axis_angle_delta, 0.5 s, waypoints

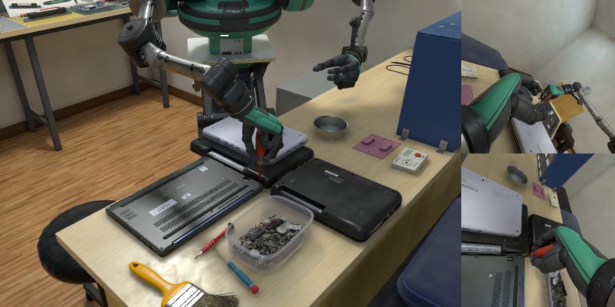R 582 5 97, 5 -4 -100, -21 98 -5, 9, tips 16 33 124, 24 58 125, 6 57 125, -10 43 56, -22 42 51. L 363 211 207, 37 -93 -2, -93 -36 -3, 42, tips 15 -18 124, 23 -75 126, 6 -75 125, -10 -40 66, -21 -39 60. Base. Camera 1373 -137 584, -85 8 -51, 11 99 -2

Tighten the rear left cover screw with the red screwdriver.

right position: 0.0 0.0 -0.3; rotation: 0.00 0.00 -1.00 10.1; gripper: 0.1; thumb: -0.1 1.5 -0.6; index: -0.1 -0.7 -0.3; middle: 0.0 -0.8 -0.4; ring: 0.0 0.0 0.0; little: 0.0 0.0 0.0
left position: 0.0 0.0 0.0; gripper: 4.2; thumb: 0.0 0.0 0.0; index: 0.0 0.0 0.0; middle: 0.0 0.0 0.0; ring: 0.0 0.0 0.0; little: 0.0 0.0 0.0
base: 0.0 0.0 0.0
